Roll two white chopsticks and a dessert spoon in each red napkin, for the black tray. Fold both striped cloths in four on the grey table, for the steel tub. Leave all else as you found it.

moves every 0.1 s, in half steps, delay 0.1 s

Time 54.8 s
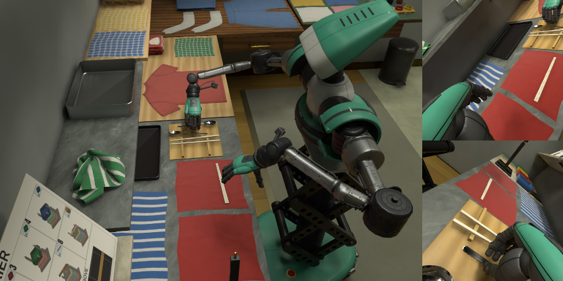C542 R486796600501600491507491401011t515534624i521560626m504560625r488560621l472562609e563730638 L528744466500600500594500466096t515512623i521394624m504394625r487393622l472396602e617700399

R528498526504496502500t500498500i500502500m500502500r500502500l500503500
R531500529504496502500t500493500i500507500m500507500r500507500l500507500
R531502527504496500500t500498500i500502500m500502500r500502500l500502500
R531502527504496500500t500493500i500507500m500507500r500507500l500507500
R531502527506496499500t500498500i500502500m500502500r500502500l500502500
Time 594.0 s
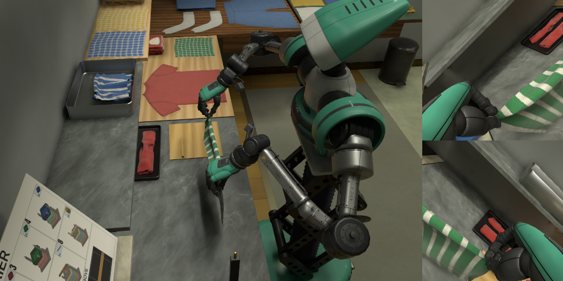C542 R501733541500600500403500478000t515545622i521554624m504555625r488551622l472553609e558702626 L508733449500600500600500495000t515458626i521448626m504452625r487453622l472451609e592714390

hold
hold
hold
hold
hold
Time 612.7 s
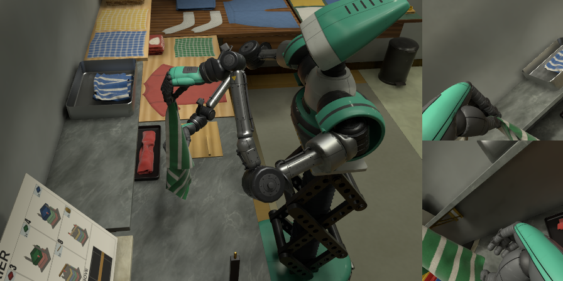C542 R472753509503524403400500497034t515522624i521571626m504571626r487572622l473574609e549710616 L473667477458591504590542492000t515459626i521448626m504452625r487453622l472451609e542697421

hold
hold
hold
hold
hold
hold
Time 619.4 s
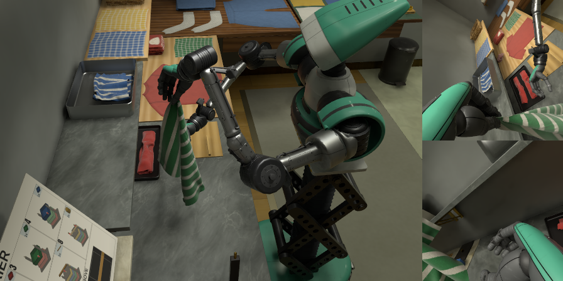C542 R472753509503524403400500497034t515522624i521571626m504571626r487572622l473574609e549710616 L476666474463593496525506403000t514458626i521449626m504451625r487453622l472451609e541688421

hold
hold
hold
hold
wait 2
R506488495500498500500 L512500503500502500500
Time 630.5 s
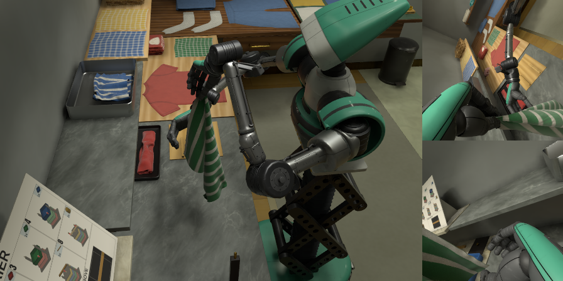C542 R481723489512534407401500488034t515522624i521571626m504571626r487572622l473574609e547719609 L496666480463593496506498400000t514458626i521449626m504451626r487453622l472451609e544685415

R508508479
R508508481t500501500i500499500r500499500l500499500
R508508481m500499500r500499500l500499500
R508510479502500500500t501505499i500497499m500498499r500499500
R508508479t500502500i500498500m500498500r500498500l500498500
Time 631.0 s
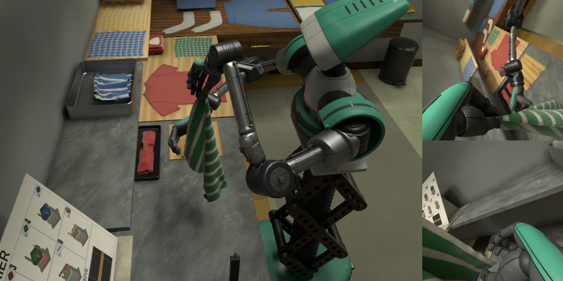C542 R482725483512534407401500488032t515523624i521570626m504570626r487570621l473573609e546722605 L496666480463593496506498400000t514458626i521449626m504451626r487453622l472451609e544685415

R508508481t500503500i500498500m500499500r500499500
R506508481t500506499i500496500m500498500
R505506489t500499500i500501500m501500500
R506502495i500501500
Rm500501500
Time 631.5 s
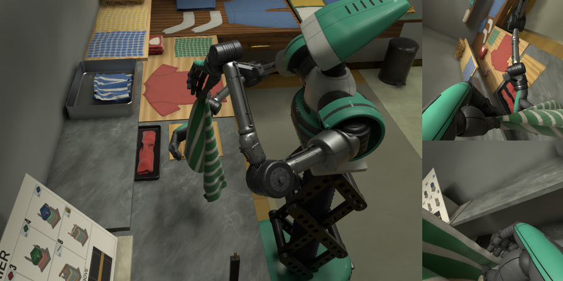C542 R482727478512535407401501488023t515529624i521566625m504568625r488569621l473571609e545725600 L496666479463593496506498400000t514458626i521449626m504451626r487453622l472451609e544685415

hold
Rt500501500i500497500m500497500r500497500l500497500
Rt500504500i500495500m500495500r500495500l500495500
Ri500495500m500495500l500495500
Rt500504500i500495500m500495500r500495500l500495500
Rt500503500i500495500m500495500r500495500l500495500
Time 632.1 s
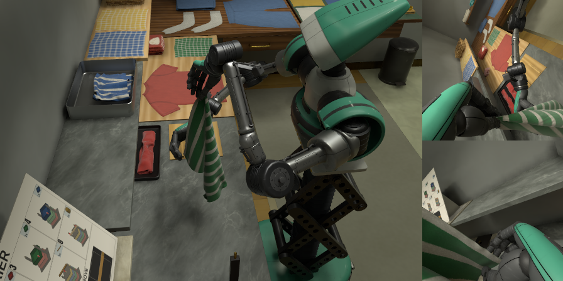C542 R482727478512535407401500488021t515528624i521564625m504564625r488565621l473567609e545725600 L496666480463593496506498400000t514458626i521449626m504451626r487453622l472451609e544685415

Rt500503500i500495500m500495500r500495500l500495500
Rt500503500i500495500m500495500r500495500l500495500
Rt500503500i500494500m500495500r500495500l500495500
Rt500503500i500494500m500495500r500495500l500495500
Rt500504501i500494500m500495500r500495500l500495500
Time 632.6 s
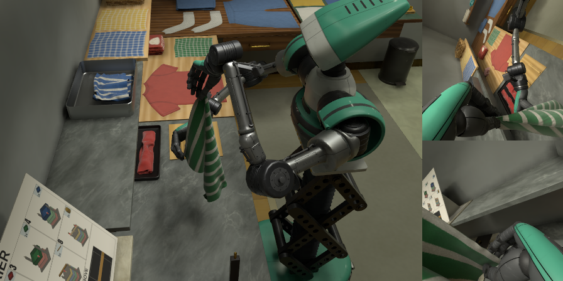C542 R482727478512535407401500488009t515533624i521557626m504557625r487558622l473559609e545725600 L496666480463593496506498400000t514458626i521449626m504451626r487453622l472451609e544685415

Rm500495500r500495500l500495500
Rt500505500i500494499m500495500r500495500l500495500
Rt500507500m500494500r500495500l500495500
Rr500495500l500496500
Rt500505499m500499499
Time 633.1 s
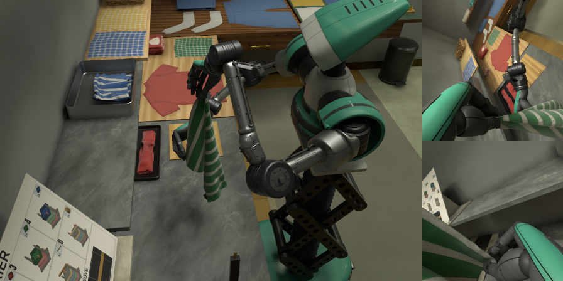C542 R482727478512535407401500488000t515536626i521550626m504549626r487549622l472551609e545725600 L496666480463593496506498400000t514458626i521449626m504451626r487453622l472451609e544685415

Rt501511496i499493497m500497498
Rt501517494i499490496m500495497
Rt502520493i499489496
hold
Rt502520493
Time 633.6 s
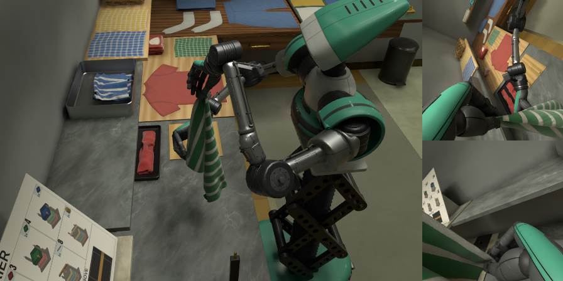C542 R482727478512535407401500488000t514537625i522549625m503547625r487547622l472549609e545725600 L496666480463593496506498400000t514458626i521449626m504451626r487453622l472451609e544685415

hold
Rm501496498
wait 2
R500494500505494508500 L510500501502502500500
R492484499509488513500 L518500502
R488478499512486517500 L522502502502500498500
R490478499512486517500e461440495 L522502502502500498500
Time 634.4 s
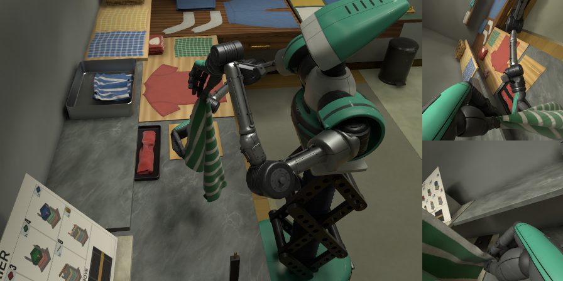C542 R481725478514538409401496483000t514538625i523549625m504547625r487547622l473549609e543721601 L497666480463593497506499400000t514458626i521449626m504451626r487453622l472451609e545685414

R492478501514488517500e465442493 L520502504502502498500
R492478501514488517500 L520500504504502498500
R492478499512486517500 L522500504
R492480497512486517500 L522502502
R492478497512486519500 L520502502502500498500
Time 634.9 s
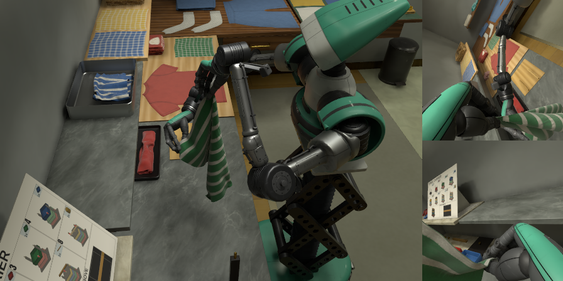C542 R477720479518551416406484470000t514538625i523549625m504547625r487547622l473549609e536708602 L502667481465594500505501400000t514458626i521449626m504451626r487453622l472451609e545687413

R494478497514488519500 L520502502504502498500
R492480499514488517500 L520504502
R494482499512488517500 L520506504502500498500
R494482499512486517500 L518508504502500498500
R494482499514488517500 L518508504504502498500
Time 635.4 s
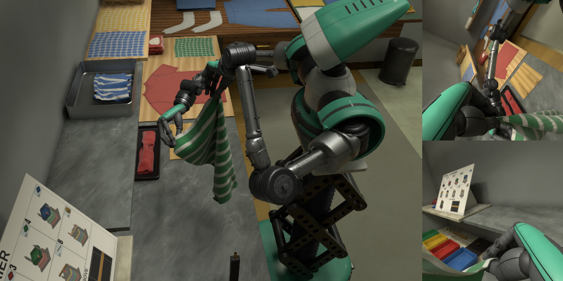C542 R473715479518564425415472456000t514538625i523549625m504547625r487547622l473549609e532701598 L507668481466594502504503400000t514458626i521449626m504451626r487453622l472451609e547688412

R492480499512488517500 L518508502
R492482499512488517500 L518508502
R494484499512486517500 L518508502502500498500
R494482499514486519500 L518508504504500498500
R494482499514488519500 L518508504504502498500
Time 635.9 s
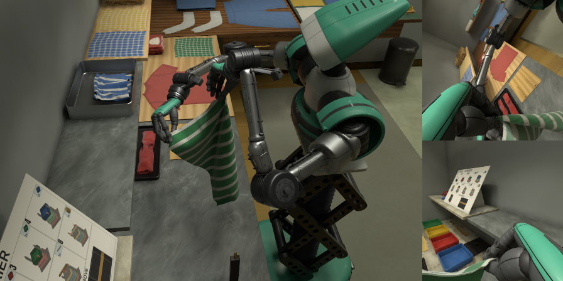C542 R470710479516574435426465442000t514538625i523549625m504547625r487547622l473549609e529698594 L511670482468595504504506400000t514458626i521449626m504451626r487453622l472451609e548691410

R494482501512488517500 L518510502
R494482501512488517500 L516512503502502500500
R496484500512488517500 L516516505504500500500
R498486500514488517500 L514518503504500498500
R500486498514486517500 L514520503
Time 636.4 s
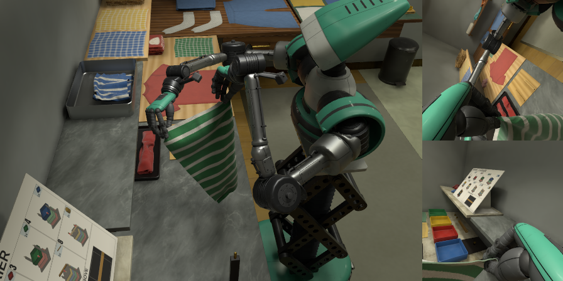C542 R467706479511583445438462431000t514538625i523549625m504547625r487547622l473549609e528695591 L514672483468595507503508400000t514458626i521449626m504451626r487453622l472451609e549694409

R498484500512486517500 L514520503502502498500
R498486500512488519500 L514518503
R498484500512488519500e489482469 L514518503504502498500
R498486500512488517500 L514518503
R500486500512488517500 L514518503
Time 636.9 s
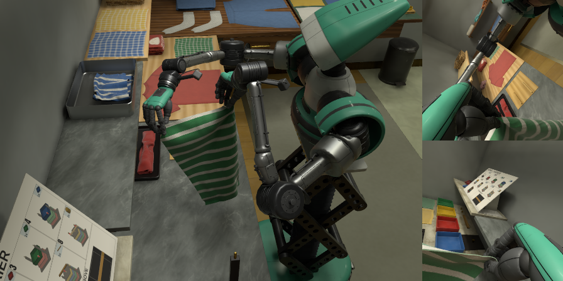C542 R465703479503590456454462420000t514538625i523549625m504547625r487547622l473549609e526691587 L516677484470595509502510401000t514458626i521449626m504451626r487453622l472451609e552698407

R500486500514488517500 L512518503502500500500
R500486500514486517500 L512522503504502498500
R502488500512486517500 L510526503
R504490500512488519500 L510526503502500498500
R502490502512488519500 L510524503504500500500
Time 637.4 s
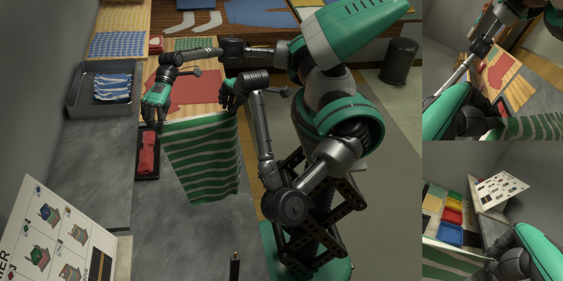C542 R464699479494594466470466411000t514538625i523549625m504547625r487547622l473549609e524687583 L519683484472595511501512401000t513458626i521449626m504451626r487453622l472451609e554702406

R504490502514486517500 L510526503
R504488500514486517500 L510526501502502498500
R504488500512488517500 L510524501502502498500
R502490502512488517500 L510524501504502498500
R502490502512488517500 L510526503
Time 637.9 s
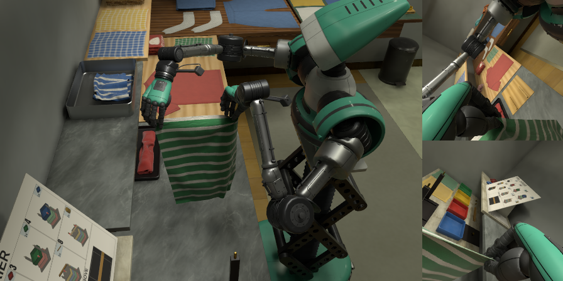C542 R463696480482595475486473405000t514538625i523549625m504548625r487547622l473549609e524683580 L520689485473595513501514401000t513458626i521449626m504451625r487453622l472451609e558707404

R502490502512488517500 L510524503
R502494502507492511500 L508516503502500500500
hold
hold
hold
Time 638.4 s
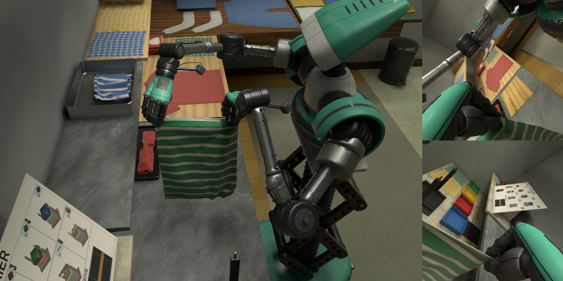C542 R463694480474595481498479402000t514539625i523549625m504548625r487547622l473549609e523680578 L521694485473595516501516401000t513458626i521449626m504451625r487453622l472451609e562711402

hold
L508500499
hold
hold
hold
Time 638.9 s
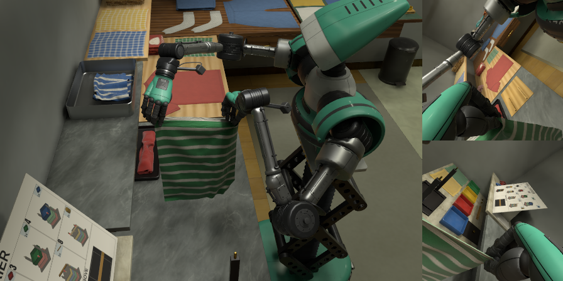C542 R463694480474595481498479402000t515539625i523549625m504548625r487547622l473549609e523680578 L521694485473595515501516401000t513458626i521449626m504451625r487453622l472451609e562711402

hold
hold
hold
hold
hold
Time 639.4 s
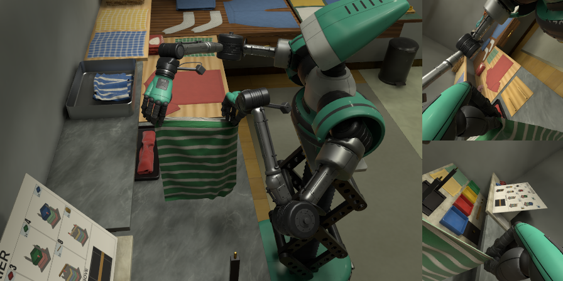C542 R463694480474595481498479402000t515539625i523549625m504548625r487547622l473549609e523680578 L521694485473595515501516401000t513458626i521449626m504451625r487453622l472451609e562711402

hold
hold
hold
hold
hold
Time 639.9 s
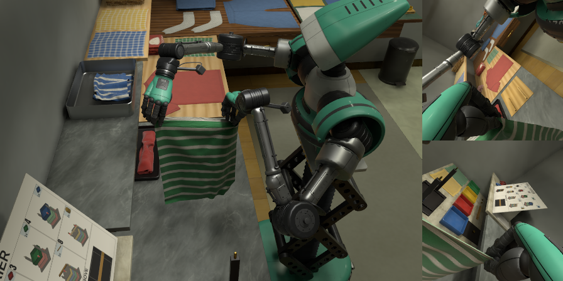C542 R463694480474595481498479402000t515539625i523549625m504548625r487547622l473549609e523680578 L521694485473595515501516401000t513458626i521449626m504451625r487453622l472451609e562711402

hold
hold
hold
hold
hold
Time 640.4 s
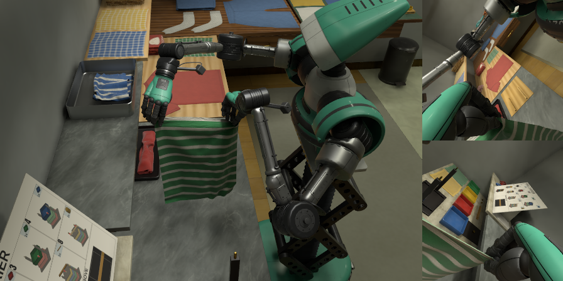C542 R463694480474595481498479402000t515539625i523549625m504548625r487547622l473549609e523680578 L521694485473595515501516401000t513458626i521449626m504451625r487453622l472451609e562711402

hold
hold
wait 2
R500502504 L506500503
R501502512500502500500 L505502512498504498500
R504504522 L506504520498508498500
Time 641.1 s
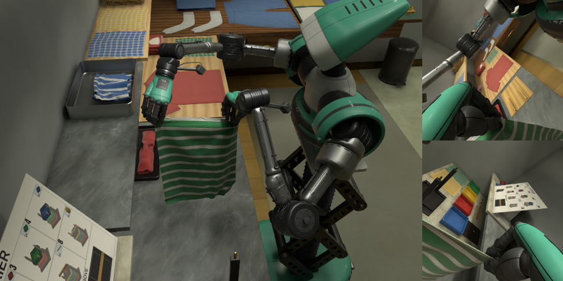C542 R463694480474595481497479402000t514539625i523549625m504548625r487547622l473549609e523680578 L521694486473595515501516401000t513458626i521449626m504451625r487453622l472451609e562711402

R505504528 L504504524498510498500
R505504528500500498500 L504504526498510498500
R504504526e500502500 L504504526498510500500
R504506526500502498500 L504504526498508500500
R503506530 L503504528498506500500
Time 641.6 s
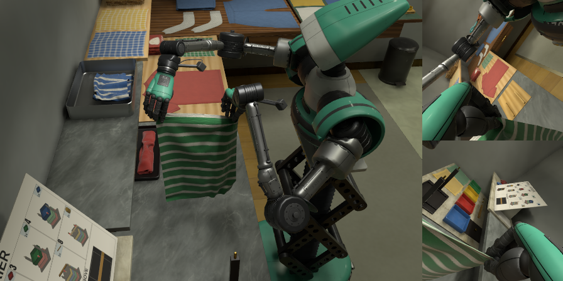C542 R463695486475595481497480402000t514539625i523549625m504548625r487547622l473549609e524681583 L521695492475596515492514401000t513458626i521449626m504451625r487453622l472451609e557710407

R501508534 L503506532
R499508536502500500500 L501508536
R499508536 L501508536
R499508536 L501506536
R499508536502502500500 L501506536
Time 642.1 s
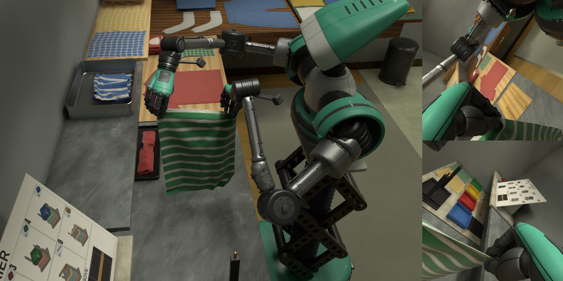C542 R463697496475595482497481402000t514539625i523549625m504548625r487547622l473549609e526683590 L520697501476596515491513401000t513458626i521449626m504451625r487453622l472451609e551710413

R499508536 L503508536500500500500
R501508536 L503508536
R501510536502502498500 L501508536498500500500
R499510536 L501506536
R499508536502500500500 L501506536
